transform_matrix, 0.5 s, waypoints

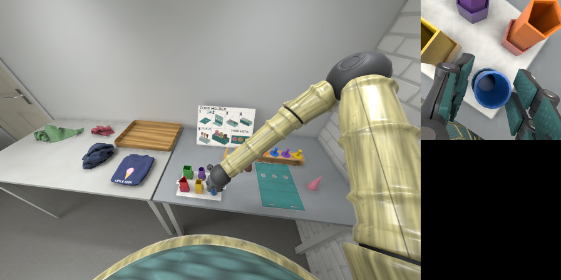R 537 44 885, 34 13 -93, 35 -94 0, 49. Base. Camera 134 11 1569, 74 10 -66, 13 -99 0
matrix: 0.872 0.349 0.342 0.537 0.324 -0.937 0.132 0.044 0.366 -0.004 -0.931 0.885; gripper: 0.049
base: 0.000 0.000 0.000

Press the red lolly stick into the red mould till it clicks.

matrix: 0.873 0.349 0.342 0.537 0.323 -0.937 0.132 0.043 0.367 -0.005 -0.930 0.900; gripper: 0.052
